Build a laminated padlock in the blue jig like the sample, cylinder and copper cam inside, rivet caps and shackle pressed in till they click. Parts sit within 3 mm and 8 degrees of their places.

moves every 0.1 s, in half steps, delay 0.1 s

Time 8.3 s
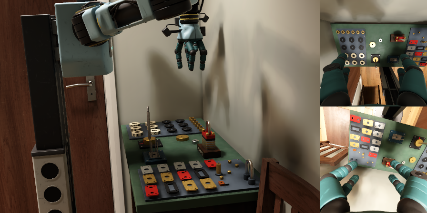C512 R521541566500600500458500591059t519464621i519539624m481539624r481461624e505490491 L525529658500600500516500401112t519566631i519434631m481434631r481566631e467487706

R477582477500460500500t500510489i500487487m500487487r500513487e489532477
R477582477500460500500t500503496i500490490m500490490r500510490e487528476
R477584479500460500500t500503497i500496496m500496496r500504496
R479584479500460500500i500498497m500498497r500502497
R481586478500462500500t500502499i500498499m500498499r500502499
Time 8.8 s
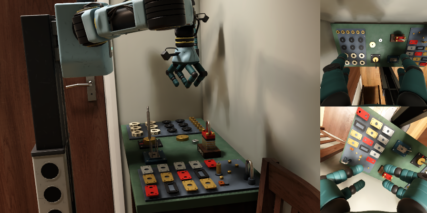C512 R518557562499600500436500577035t519474610i519526610m481526610r481474610e503495488 L525529658500600500516500401112t519566631i519434631m481434631r481566631e467487706

R483586478502462498500t500506497i500492496m500492496r500508496
R483586478502462498500t500502499i500498499m500498499r500502499
R481586478500460498500t500499500i500501500m500501500r500499500
R479586479500460500500
R477586477500460500500
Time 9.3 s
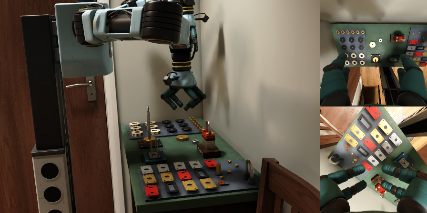C512 R514575558500600500417500556030t519477608i519523609m481523609r481477609e501502484 L525529658500600500516500401112t519566631i519434631m481434631r481566631e467487706

R474584475500460500500e491524491
R470582474500460498500
R466582472500460498500
R462580471500462498500
R462580471500462500500
